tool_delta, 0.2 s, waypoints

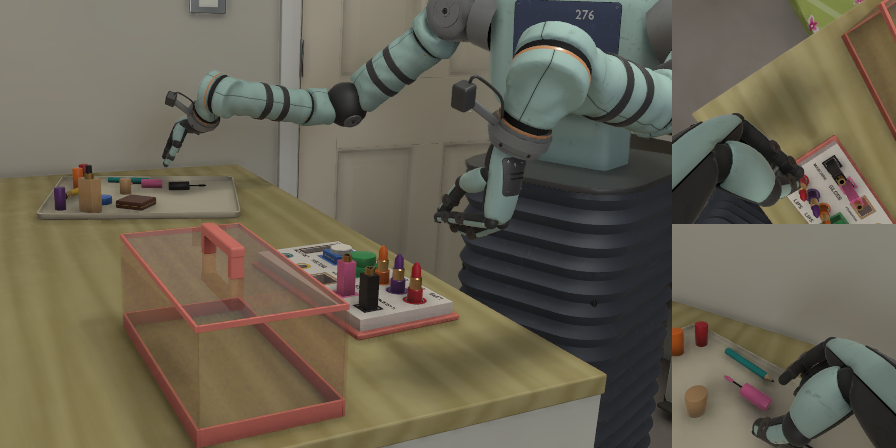R -329 321 1595, -49 87 -6, -24 -7 97, 26, tips 13 13 104, 13 66 105, 5 37 62. L 130 229 863, -59 48 65, -33 -88 35, 0, tips 10 -34 103, 19 -38 104, 3 -42 105. Base. Camera 1195, 1 27 96, 100 -4 0

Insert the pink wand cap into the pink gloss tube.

R505526512496500510499t500500500i500500499m500500500 L500500500t501497500i500498500m500501499 B500500500
